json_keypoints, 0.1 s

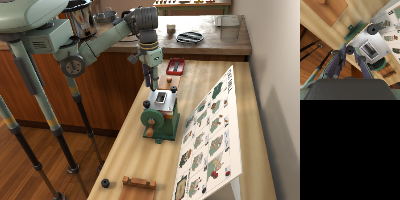R 632 -178 172, 0 0 -100, 63 -78 0, 23. Base. Camera 751 -908 645, -15 79 -60, 99 12 -9
{"arm": {"points": [631.3, -178.7, 292.4, 618.3, -161.7, 172.3, 645.1, -195.2, 172.4]}, "base": [0.0, 0.0, 0.000]}

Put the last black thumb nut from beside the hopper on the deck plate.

{"arm": {"points": [632.2, -178.1, 291.3, 629.1, -161.2, 171.3, 634.4, -195.6, 171.4]}}
